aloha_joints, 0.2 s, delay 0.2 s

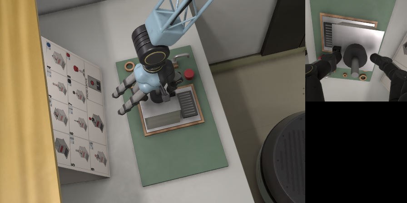R joints 11 56 16 94 -25 34 -2, 769 11 174, 0 0 -100, 93 37 0, 62, tips 0 -44 176, 30 123 158, 0 41 178, -30 125 157. Torso joints 773. Camera 670 555 1307, 9 -41 -91, -100 -6 -7
[0.187, 0.969, 0.287, 1.644, -0.437, 0.594, -0.031, 0.40, 0.000, -0.044, 0.176, 0.030, 0.123, 0.158, 0.000, 0.041, 0.178, -0.030, 0.125, 0.157, 0.773]

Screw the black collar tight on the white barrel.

[0.310, 1.005, 0.466, 1.654, -0.687, 0.649, -0.710, 0.40, 0.000, -0.044, 0.176, 0.030, 0.125, 0.157, 0.000, 0.041, 0.178, -0.030, 0.125, 0.157, 0.773]
